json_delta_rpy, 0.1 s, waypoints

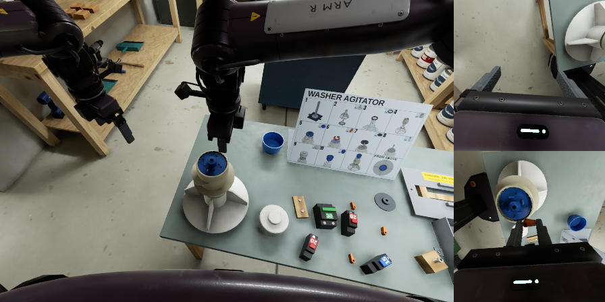R 453 31 1043, 0 0 -100, 99 -13 0, 26. L 502 341 1022, 0 0 -100, -50 -87 0, 110. Base. Camera 128 9 1464, 58 3 -81, 5 -100 0

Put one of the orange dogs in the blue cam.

{"right": {"position": {"x": 0.5, "y": -1.5, "z": -0.3}, "rotation": {"roll": 0.0, "pitch": -0.1, "yaw": -0.5}, "grip": 0.00}, "left": {"position": {"x": 0.5, "y": -1.4, "z": 0.1}}, "base": {"forward": -5.5, "left": 40.4, "turn_left": -0.3}}
